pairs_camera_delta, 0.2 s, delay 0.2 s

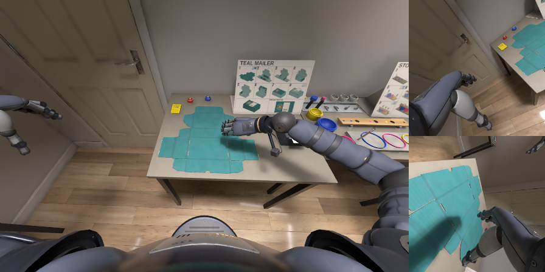R 149 -20 641, -4 1 100, -100 7 -4, 96, tips 15 -12 123, 21 106 124, 4 106 125, -13 107 122, -28 104 102. L -436 -12 365, 0 61 80, 0 80 -61, 96, tips 15 12 123, 21 -106 124, 4 -106 125, -13 -107 122, -28 -104 102. Base. Head 0 53. Camera 606, 0 -60 -80

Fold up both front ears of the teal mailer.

R: position x=+24 y=+64 z=-20 rotation rx=-21.5 ry=-0.7 rz=+5.1 thumb thumb_x=+0 thumb_y=+0 thumb_z=+0 ring ring_x=+0 ring_y=+0 ring_z=+0 | L: position x=+0 y=+0 z=+0 | base forward=+0 left=+0 turn_left=+0.0 | head pan=+0.1 tilt=+0.0
